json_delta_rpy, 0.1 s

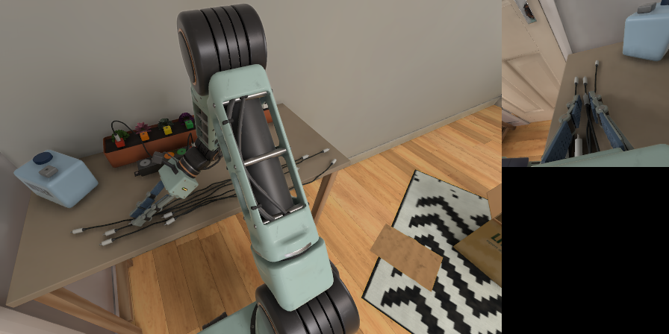R 434 231 807, -10 85 -52, 99 12 0, 20. Base. Camera -7 100 1347, 63 -30 -71, -43 -90 0

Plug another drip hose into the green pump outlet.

{}
